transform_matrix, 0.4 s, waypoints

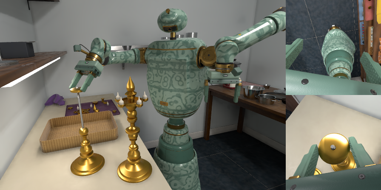R 667 -55 360, 70 13 -71, 18 -98 0, 57. L 256 365 284, -1 -1 -100, 57 -82 0, 110. Base. Camera 1003 593 523, -71 -64 -28, -66 75 -3
right matrix: 0.696 0.175 0.697 0.667 0.122 -0.984 0.126 -0.055 0.708 -0.003 -0.706 0.360; gripper: 0.057
left matrix: 0.819 0.573 -0.010 0.256 0.573 -0.820 -0.005 0.365 -0.011 -0.002 -1.000 0.284; gripper: 0.110
base: 0.000 0.000 0.000

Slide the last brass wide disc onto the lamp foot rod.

right matrix: 0.694 0.175 0.698 0.667 0.121 -0.985 0.126 -0.055 0.709 -0.003 -0.705 0.255; gripper: 0.047
